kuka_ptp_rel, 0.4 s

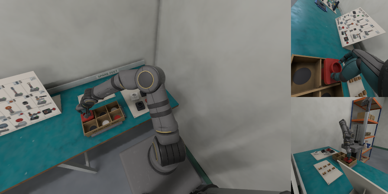R joints 16 43 57 104 123 -21 -159, 471 291 883, -1 1 -100, 64 77 0, 19, tips 13 17 104, 13 61 105, 5 38 53. Torso joints 519. Base. Camera 6 125 1484, 54 -28 -79, -46 -89 0

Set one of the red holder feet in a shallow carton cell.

PTP_REL {A1 -1.61, A2 5.63, A3 -2.78, A4 -1.11, A5 -6.35, A6 2.25, A7 3.12}
GRIP(3.9)
